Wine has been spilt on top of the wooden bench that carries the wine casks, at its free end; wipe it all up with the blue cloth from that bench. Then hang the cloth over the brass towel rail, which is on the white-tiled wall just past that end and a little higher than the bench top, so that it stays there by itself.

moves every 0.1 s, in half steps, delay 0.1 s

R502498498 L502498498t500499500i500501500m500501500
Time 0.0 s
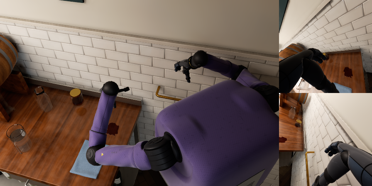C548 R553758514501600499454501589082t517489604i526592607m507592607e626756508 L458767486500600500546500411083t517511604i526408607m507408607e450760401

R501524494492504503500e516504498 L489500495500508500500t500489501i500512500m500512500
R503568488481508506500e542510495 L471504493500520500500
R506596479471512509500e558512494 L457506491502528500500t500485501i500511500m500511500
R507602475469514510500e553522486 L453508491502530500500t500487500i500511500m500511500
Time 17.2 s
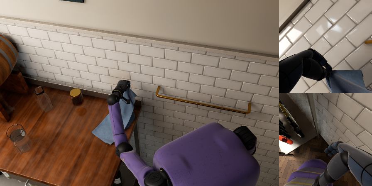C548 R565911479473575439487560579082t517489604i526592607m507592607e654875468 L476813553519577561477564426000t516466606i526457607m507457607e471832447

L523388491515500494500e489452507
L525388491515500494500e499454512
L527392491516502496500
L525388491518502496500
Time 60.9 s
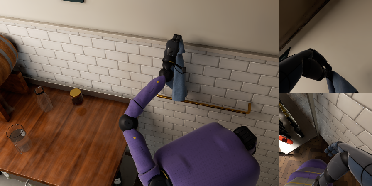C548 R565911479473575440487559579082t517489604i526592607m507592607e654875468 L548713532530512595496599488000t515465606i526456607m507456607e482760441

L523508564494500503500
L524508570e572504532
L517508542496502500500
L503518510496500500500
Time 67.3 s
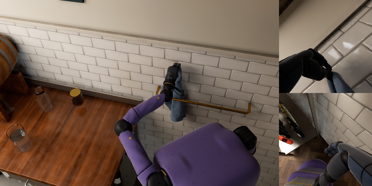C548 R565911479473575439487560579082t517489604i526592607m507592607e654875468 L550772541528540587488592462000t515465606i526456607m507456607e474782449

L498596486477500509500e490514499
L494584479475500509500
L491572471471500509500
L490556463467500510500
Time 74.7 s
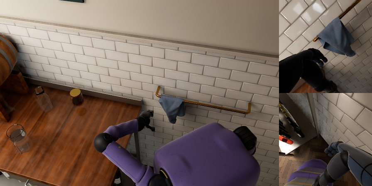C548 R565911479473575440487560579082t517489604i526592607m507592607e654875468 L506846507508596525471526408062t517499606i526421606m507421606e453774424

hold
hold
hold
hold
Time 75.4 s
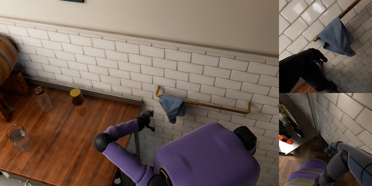C548 R565911479473575440487560579082t517489604i526592607m507592607e654875468 L506846507508596525471526408062t517499606i526421606m507421606e452774424

done
